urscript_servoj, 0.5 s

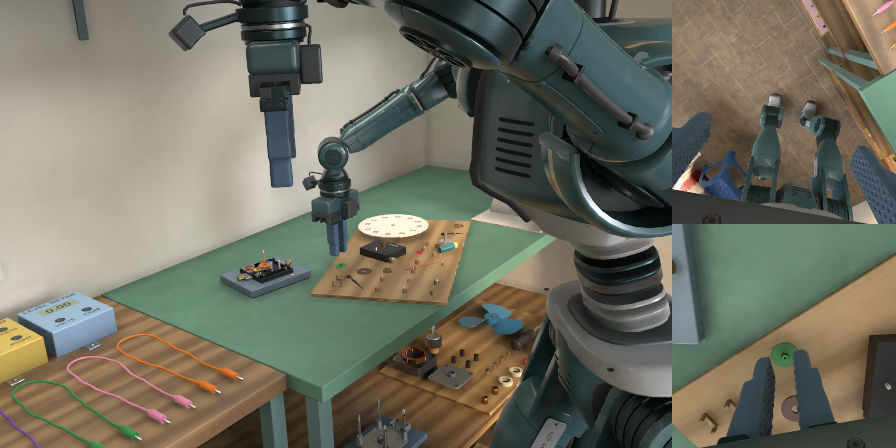R joints 31 89 -61 90 89 -60 39, 331 -552 49, 0 0 -100, -61 -79 0, 17. L joints 126 38 -98 105 -59 97 -114, 392 140 410, 0 0 -100, 0 -100 0, 110. Torso joints 448. Base. Camera 352 837 571, -1 -95 -32, -100 3 -5
servoj([0.5483, 1.5483, -1.0729, 1.5717, 1.5523, -1.0457, 0.6776]) # right
rq_move(217) # right
servoj([2.2040, 0.6684, -1.7143, 1.8310, -1.0284, 1.6904, -1.9820]) # left
rq_move(0) # left
set_torso([0.448])
set_base([0.000, 0.000, 0.0000])

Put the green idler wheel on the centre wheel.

servoj([0.5251, 1.4973, -1.0884, 1.5223, 1.5306, -1.0064, 0.6644]) # right
set_base([0.000, 0.000, -0.0001])
